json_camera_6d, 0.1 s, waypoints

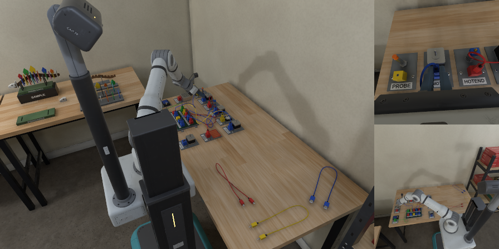R 104 -204 1695, 70 36 61, 38 53 -75, 11. Base. Camera 910, -7 -80 -60
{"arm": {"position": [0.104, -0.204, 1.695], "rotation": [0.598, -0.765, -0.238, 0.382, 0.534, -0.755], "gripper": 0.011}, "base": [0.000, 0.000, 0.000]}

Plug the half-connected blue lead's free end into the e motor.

{"arm": {"position": [0.106, -0.191, 1.704], "rotation": [0.601, -0.764, -0.234, 0.381, 0.531, -0.756], "gripper": 0.000}, "base": [0.001, 0.000, 0.000]}
